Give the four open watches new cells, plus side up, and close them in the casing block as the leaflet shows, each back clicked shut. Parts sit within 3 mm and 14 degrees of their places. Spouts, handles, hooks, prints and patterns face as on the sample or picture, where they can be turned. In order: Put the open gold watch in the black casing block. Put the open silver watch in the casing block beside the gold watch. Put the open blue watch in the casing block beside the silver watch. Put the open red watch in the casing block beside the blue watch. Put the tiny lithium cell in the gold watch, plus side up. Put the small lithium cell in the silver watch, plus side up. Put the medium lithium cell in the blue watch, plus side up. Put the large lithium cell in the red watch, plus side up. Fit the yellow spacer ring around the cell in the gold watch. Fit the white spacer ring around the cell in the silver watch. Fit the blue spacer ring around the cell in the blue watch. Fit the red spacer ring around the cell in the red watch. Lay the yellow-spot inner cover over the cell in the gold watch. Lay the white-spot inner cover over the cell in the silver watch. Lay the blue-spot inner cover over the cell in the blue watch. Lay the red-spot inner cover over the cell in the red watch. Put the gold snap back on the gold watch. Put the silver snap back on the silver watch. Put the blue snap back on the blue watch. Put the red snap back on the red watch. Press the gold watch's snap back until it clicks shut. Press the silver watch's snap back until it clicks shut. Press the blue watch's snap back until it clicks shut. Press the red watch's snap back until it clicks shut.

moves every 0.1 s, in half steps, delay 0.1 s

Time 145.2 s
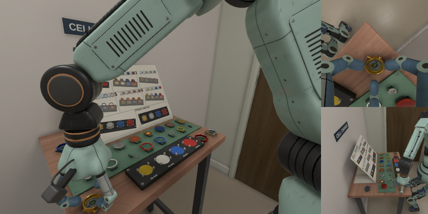C518 R465576312500600500414500551041t500471632i525514632m475514632e537463320

R500516500
hold
R500502500
hold
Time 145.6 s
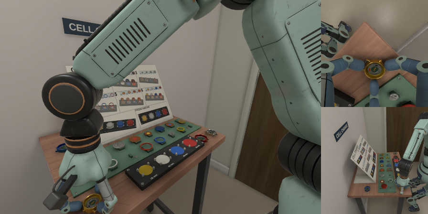C518 R465579312500600500414500551041t500471632i525514632m475514632e535464320

hold
Rt500505500i496498500m504498500
hold
Ri496498500m504498500
Rt500498500i500501500m501500500
Rt500500499i497499499m503499499
Rt500503498i494497497m506497497
Rt500506497i492495495m508496495
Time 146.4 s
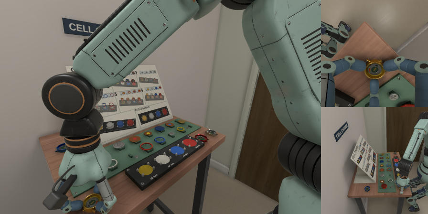C518 R465579312500600500414500551035t500474632i522513632m478512632e535464320

Rt500503499i495497498m505498498
R500500500t500501500i497498499m503499499
R500496500t500502499i496498498m503498498
R500484500500490500500t500503499i495498498m504498498
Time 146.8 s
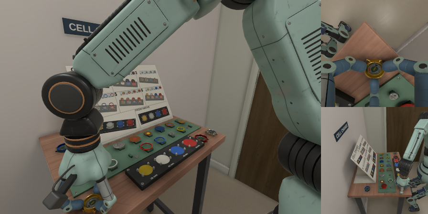C518 R465579312500600500414500551032t500475632i521512632m479512632e535464320

R501470498500474500500t500505498i494497497m506496497
R503462502500456500500t500506498i493496497m507496497
R508462507500440500500t500506497i492495496
R513466513500430500500m508496496
